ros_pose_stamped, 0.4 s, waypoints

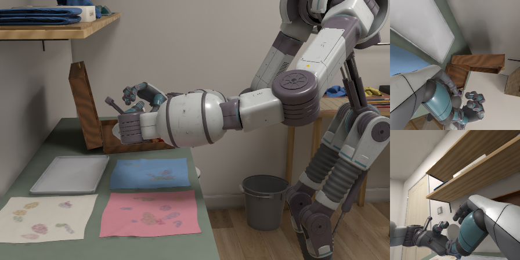R 743 157 203, 32 91 -26, 68 -3 74, 58, tips 22 19 153, 30 97 155, 6 98 155. L 761 185 192, -33 -91 25, -51 39 76, 40, tips 22 -24 154, 30 -84 155, 6 -84 155. Base. Camera 712 1601 553, -10 -95 -29, -99 11 0
right_pose: {position: {x: 0.7434, y: 0.1573, z: 0.2034}, orientation: {x: -0.394, y: -0.688, z: -0.599, w: 0.112}}
right_gripper: {position: 0.0581}
right_thumb: {thumb_x: 0.0215, thumb_y: 0.0190, thumb_z: 0.1532}
right_index: {index_x: 0.0296, index_y: 0.0974, index_z: 0.1546}
right_middle: {middle_x: 0.0059, middle_y: 0.0978, middle_z: 0.1547}
left_pose: {position: {x: 0.7608, y: 0.1854, z: 0.1921}, orientation: {x: 0.537, y: -0.296, z: 0.124, w: 0.780}}
left_gripper: {position: 0.0400}
left_thumb: {thumb_x: 0.0219, thumb_y: -0.0240, thumb_z: 0.1537}
left_index: {index_x: 0.0303, index_y: -0.0845, index_z: 0.1551}
left_middle: {middle_x: 0.0056, middle_y: -0.0843, middle_z: 0.1546}
base: {forward: 0.0000, left: 0.0000, turn_left: 0.000}

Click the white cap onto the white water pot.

right_pose: {position: {x: 0.7462, y: 0.1647, z: 0.2012}, orientation: {x: -0.394, y: -0.688, z: -0.599, w: 0.111}}
right_gripper: {position: 0.0586}
right_thumb: {thumb_x: 0.0216, thumb_y: 0.0184, thumb_z: 0.1532}
right_index: {index_x: 0.0297, index_y: 0.0974, index_z: 0.1547}
right_middle: {middle_x: 0.0059, middle_y: 0.0978, middle_z: 0.1548}
left_pose: {position: {x: 0.7611, y: 0.1853, z: 0.1919}, orientation: {x: 0.537, y: -0.296, z: 0.124, w: 0.780}}
left_gripper: {position: 0.0255}
left_thumb: {thumb_x: 0.0224, thumb_y: -0.0328, thumb_z: 0.1525}
left_index: {index_x: 0.0302, index_y: -0.0808, index_z: 0.1544}
left_middle: {middle_x: 0.0063, middle_y: -0.0805, middle_z: 0.1539}
